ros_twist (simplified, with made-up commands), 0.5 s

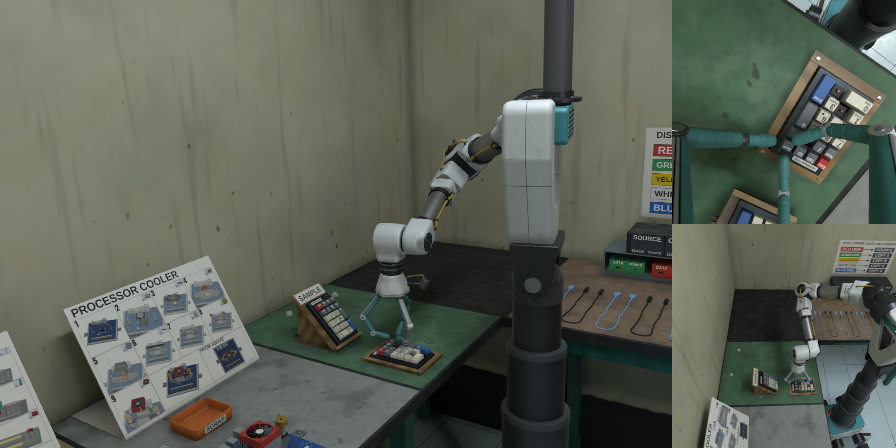R 375 -155 12, 0 0 -100, 18 98 0, 23, tips 0 -18 168, 16 9 167, -16 9 167. Base. Camera -156 1266 724, 42 -88 -24, -91 -42 -6

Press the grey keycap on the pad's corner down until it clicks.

twist: {linear: {x: 0.001, y: 0.010, z: 0.000}, angular: {x: 0.00, y: 0.00, z: 0.00}}
gripper: {position: 0.012}
thumb: {thumb_x: 0.000, thumb_y: 0.013, thumb_z: 0.000}
index: {index_x: -0.011, index_y: -0.005, index_z: 0.000}
middle: {middle_x: 0.012, middle_y: -0.006, middle_z: -0.001}
cmd_vel: {linear: {x: 0.000, y: 0.000}, angular: {z: 0.000}}
